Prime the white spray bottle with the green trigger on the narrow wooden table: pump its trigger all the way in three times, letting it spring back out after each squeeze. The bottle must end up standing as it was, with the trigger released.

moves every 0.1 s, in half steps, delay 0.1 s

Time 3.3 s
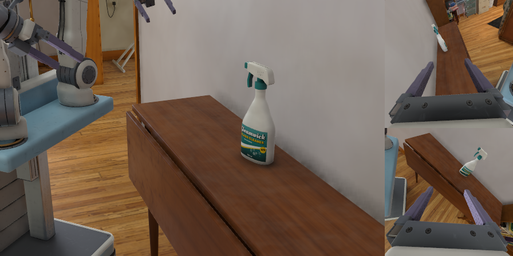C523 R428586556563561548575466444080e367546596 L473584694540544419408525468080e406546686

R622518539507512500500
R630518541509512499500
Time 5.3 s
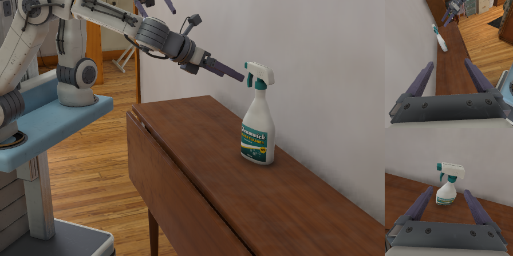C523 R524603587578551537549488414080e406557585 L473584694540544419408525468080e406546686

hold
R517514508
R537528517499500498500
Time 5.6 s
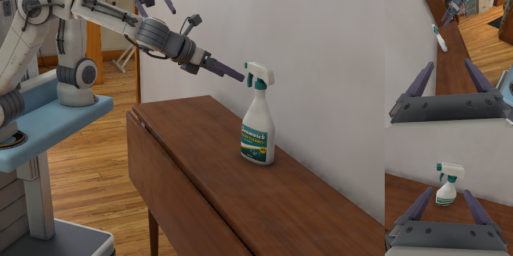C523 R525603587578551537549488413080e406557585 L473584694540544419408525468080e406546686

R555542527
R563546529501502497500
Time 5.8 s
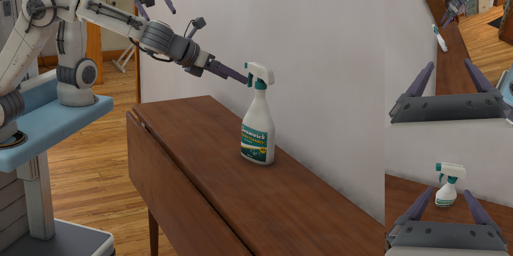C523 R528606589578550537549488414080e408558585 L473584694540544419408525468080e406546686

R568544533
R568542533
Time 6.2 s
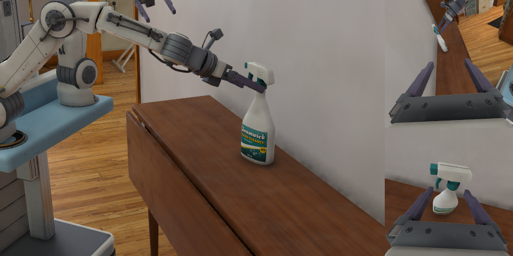C523 R540613594579550537548488413080e418565586 L473584694540544419408525468080e406546686

R538518519
R526512514
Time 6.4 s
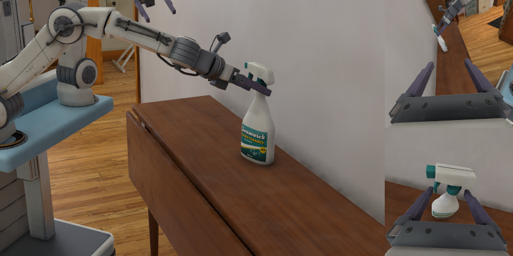C523 R544616596579550536548488413080e423569586 L473584694540544419408525468080e406546686

R514506508
hold
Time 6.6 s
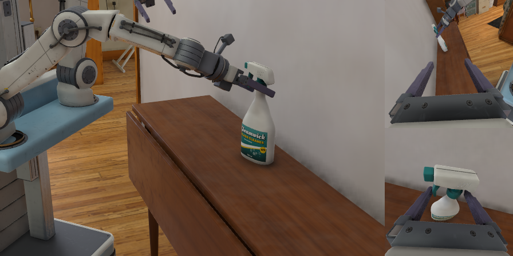C523 R546617597579550536548488413080e425571587 L473584694540544419408525468080e406546686

hold
R500500500
hold
R500500500500500500462
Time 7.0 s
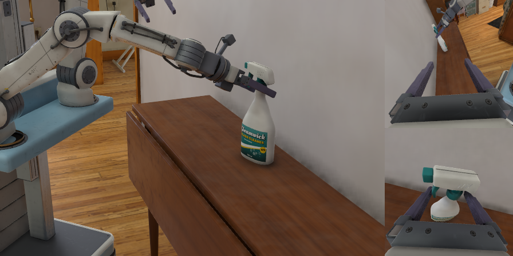C523 R547617597579549536548488413080e426571587 L473584694540544419408525468080e406546686

hold
hold
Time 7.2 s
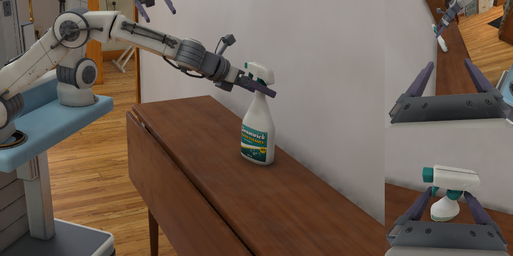C523 R547617597579549536548488413080e426571587 L473584694540544419408525468080e406546686

hold
hold
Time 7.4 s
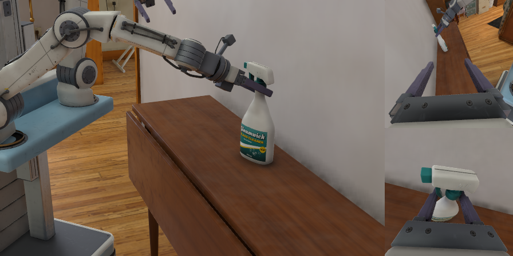C523 R547617597579549536548487413048e426571587 L473584694540544419408525468080e406546686

hold
R500500500501500502490
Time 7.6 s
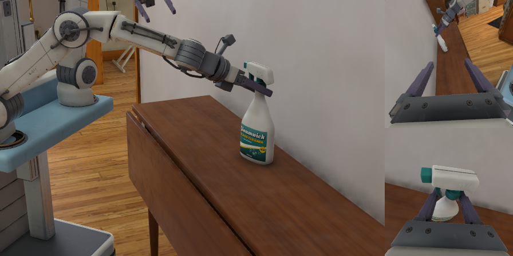C523 R547617597579549536548487413048e426571587 L473584694540544419408525468080e406546686

R500500500501500502490
R500500500500500500522
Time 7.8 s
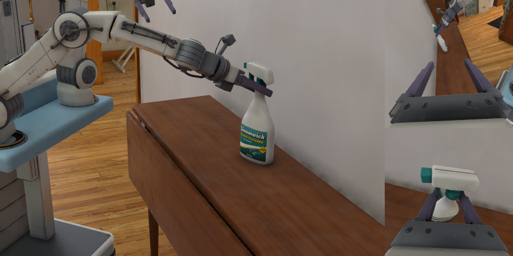C523 R547617597579550536548487413048e426571587 L473584694540544419408525468080e406546686

hold
hold
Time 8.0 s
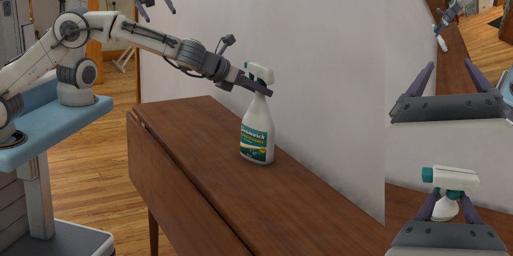C523 R547617598579549536548487413066e426571587 L473584694540544419408525468080e406546686

hold
R499500498500500500471
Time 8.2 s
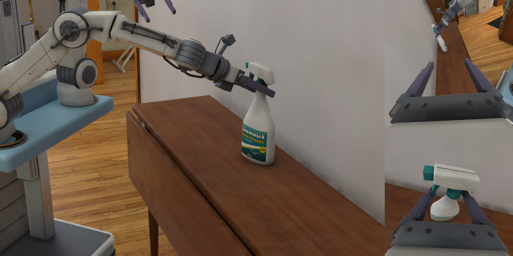C523 R547617598579549536548487413070e426571587 L473584694540544419408525468080e406546686

hold
hold
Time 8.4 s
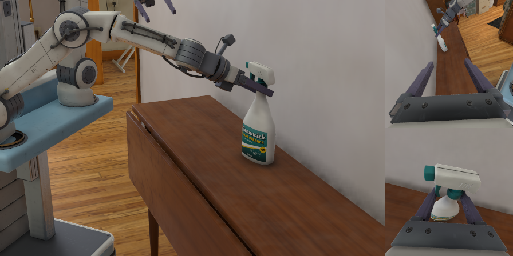C523 R547617597579550536548487413047e426571587 L473584694540544419408525468080e406546686

hold
hold
R500498500501500502490
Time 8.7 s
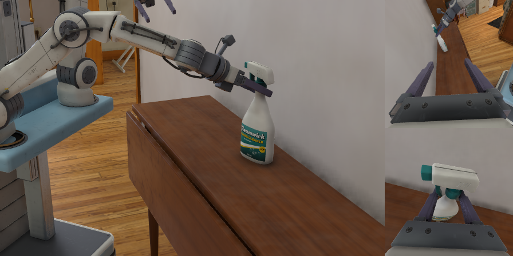C523 R547617597579549536548487413047e426571587 L473584694540544419408525468080e406546686

hold
R500498500501500502523
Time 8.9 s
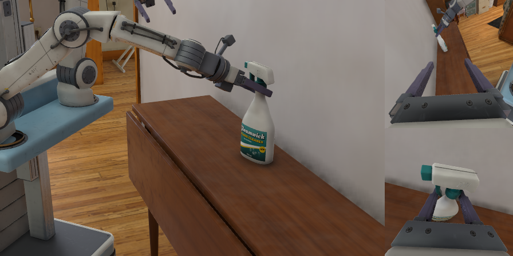C523 R547617597579550536548487413047e426571587 L473584694540544419408525468080e406546686

hold
hold
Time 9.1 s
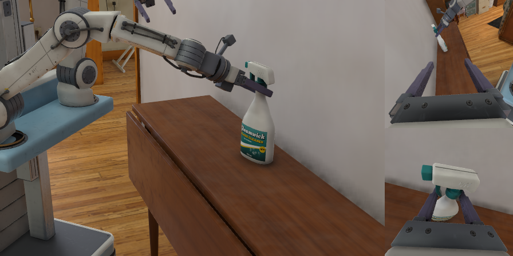C523 R547617598579550536548487413063e426571587 L473584694540544419408525468080e406546686

hold
hold
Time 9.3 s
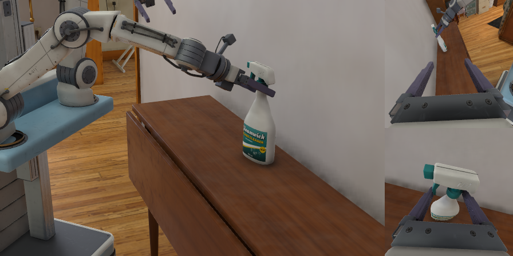C523 R547617598579550536548488413071e426571587 L473584694540544419408525468080e406546686

R500502500500500500466
hold
hold
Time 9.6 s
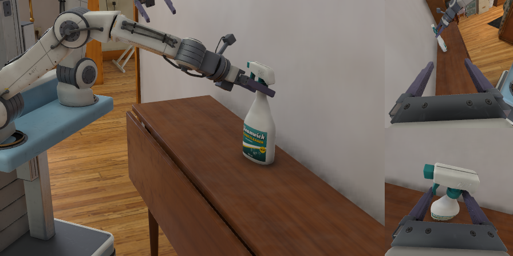C523 R547617598579550536548488413060e426571587 L473584694540544419408525468080e406546686

hold
hold
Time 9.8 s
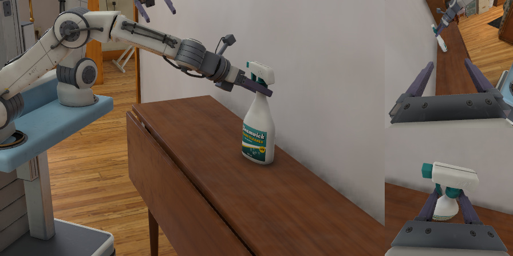C523 R547617597579550536548487413047e426571587 L473584694540544419408525468080e406546686

hold
R500498500503500501533
hold
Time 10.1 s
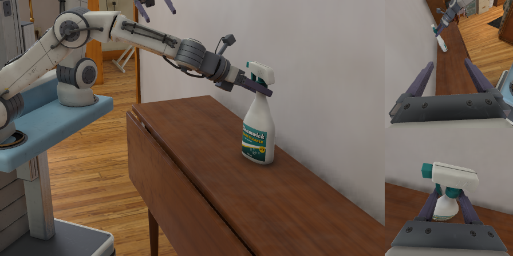C523 R547617598579550536548487413050e426571587 L473584694540544419408525468080e406546686

R499500498500500500500
hold
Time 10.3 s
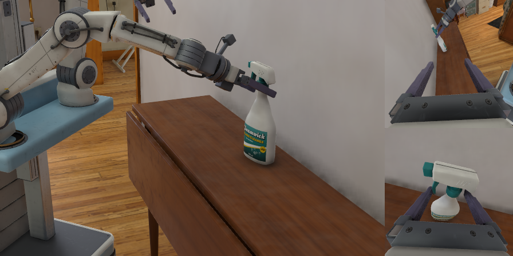C523 R547617597579550536548488413080e426571587 L473584694540544419408525468080e406546686

R495502503
R489502505
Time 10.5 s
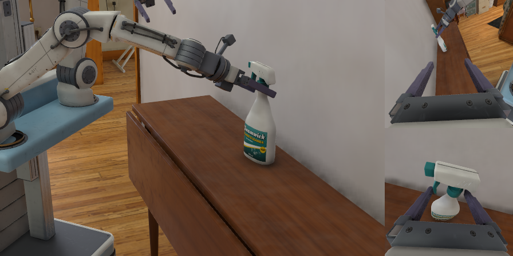C523 R547617597579550536548487413080e426571587 L473584694540544419408525468080e406546686

R478500502
R464492492
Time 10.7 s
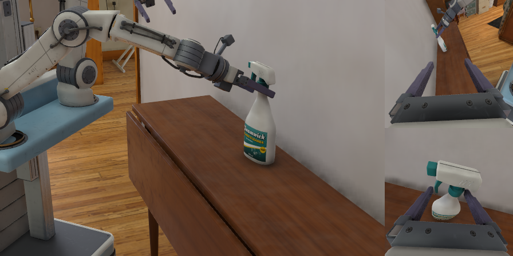C523 R546617598579550536548487413080e425571587 L473584694540544419408525468080e406546686

R447476479
R425458465
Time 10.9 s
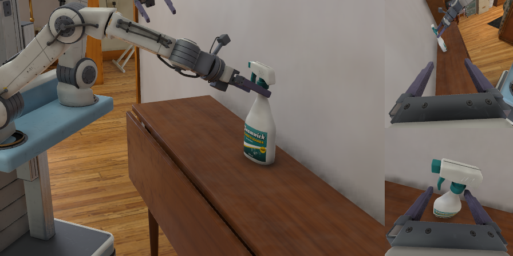C523 R542616597579550536548487413080e423569587 L473584694540544419408525468080e406546686

R410440455
R404430450
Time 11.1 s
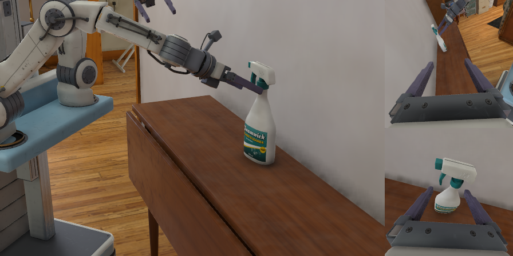C523 R536612594579549536548487413080e418564586 L473584694539544419408525468080e406546686

R410430451
R423438457
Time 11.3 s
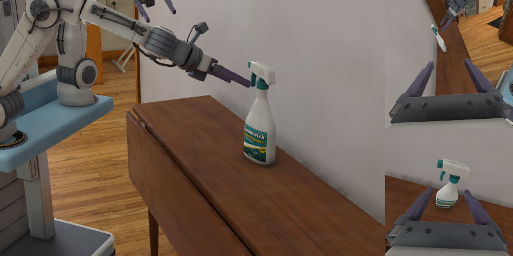C523 R527606590579549536548487413080e410559586 L473584694539544419408525468080e406546686

R445454469
R469474482
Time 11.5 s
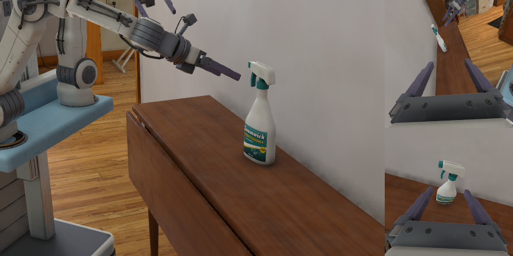C523 R521601586579549536548487413080e403555585 L473584694539544419408525468080e406546686

hold
hold
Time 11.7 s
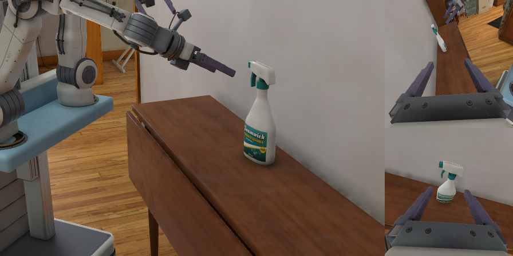C523 R518599584579550536548487413080e400554585 L473584694540544419408525468080e406546686

R500500500
hold
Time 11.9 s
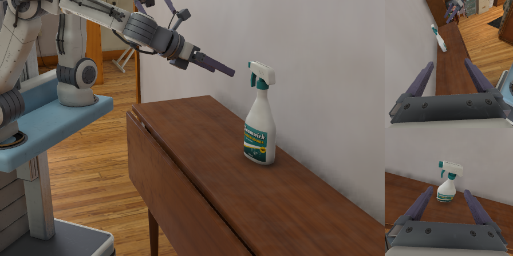C523 R518599584579550536548487413080e400554585 L473584694540544419408525468080e406546686

hold
hold
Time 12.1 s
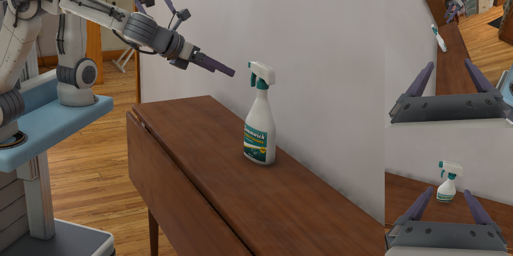C523 R518599584579550536548487413080e400554585 L473584694540544419408525468080e406546686

hold
hold
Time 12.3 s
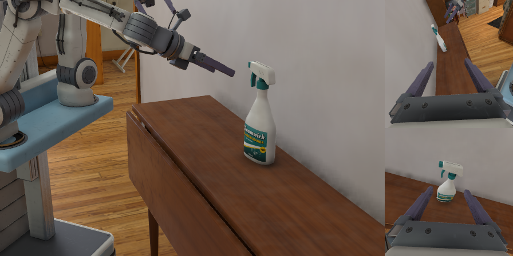C523 R518599584579550536548487413080e400554585 L473584694540544419408525468080e406546686

hold
hold
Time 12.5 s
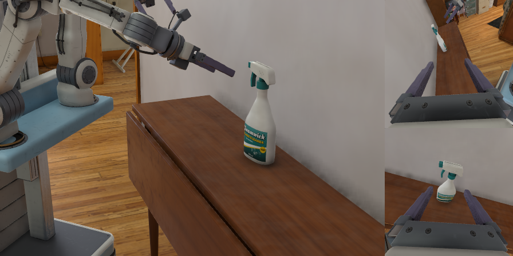C523 R518599584579550536548487413080e400554585 L473584694540544419408525468080e406546686

done
